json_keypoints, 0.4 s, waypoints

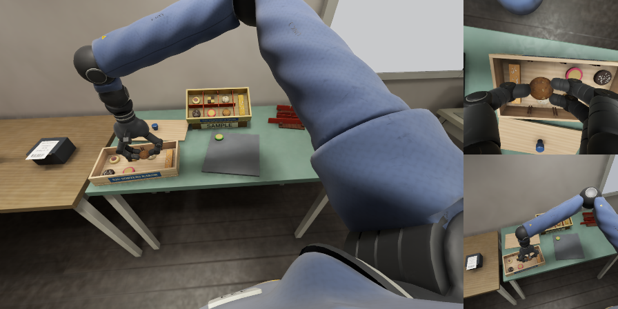R 740 69 96, 0 -1 -100, 27 96 -1, 32, tips 0 -28 159, 15 26 160, -15 26 160. Base. Camera 131 -36 631, 63 -29 -72, -42 -91 0
{"arm": {"points": [740.7, 70.6, 216.3, 733.6, 44.4, 96.6, 747.3, 94.3, 96.1], "thumb": [0.0, -28.4, 158.5], "index": [15.2, 25.8, 160.1], "middle": [-15.2, 26.1, 159.9]}, "base": [0.0, 0.0, 0.000]}

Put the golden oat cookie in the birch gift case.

{"arm": {"points": [741.4, 82.0, 216.9, 736.8, 63.4, 96.9, 746.4, 99.6, 96.8], "thumb": [0.0, -23.4, 156.5], "index": [15.2, 21.9, 158.8], "middle": [-15.2, 21.2, 157.9]}, "base": [-0.4, -0.1, 0.000]}
